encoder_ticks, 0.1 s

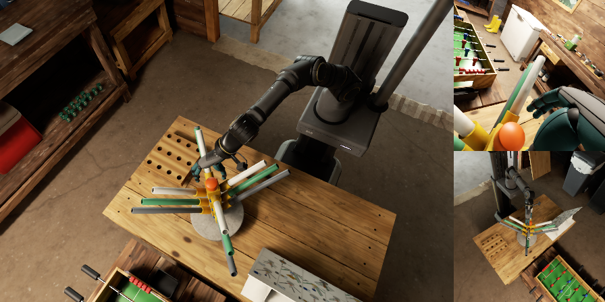R joints 38 44 36 53 133 -59 -120, 631 -236 1111, 17 13 -98, 51 -86 -2, 67, tips 12 0 104, 18 80 105, 3 79 105. Torso joints 576. Base. Camera 920 11 1918, -42 -27 -87, -49 87 -3
2479,2549,2459,2647,3559,1377,685,67,12,0,104,18,80,105,3,79,105,576,0,0,2048

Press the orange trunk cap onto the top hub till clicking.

2527,2489,2490,2673,3593,1362,660,71,12,-2,105,18,81,105,3,81,105,576,0,0,2048
